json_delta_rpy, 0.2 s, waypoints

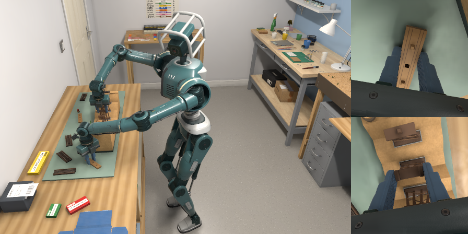R 504 -144 141, -8 -30 -95, -96 27 0, 39. L 624 162 24, 0 0 -100, -86 -51 0, 25. Base. Camera 598 1407 1047, -29 -79 -54, -94 35 0

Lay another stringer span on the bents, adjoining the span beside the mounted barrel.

{"right": {"position": {"x": 0.0, "y": 0.1, "z": -0.1}, "rotation": {"roll": 0.1, "pitch": 0.0, "yaw": 0.0}, "grip": 0.30}, "left": {"position": {"x": 0.7, "y": 0.5, "z": 1.5}, "rotation": {"roll": -0.1, "pitch": -0.1, "yaw": 0.0}, "grip": 0.18}, "base": {"forward": 0.0, "left": -0.1, "turn_left": 0.0}}
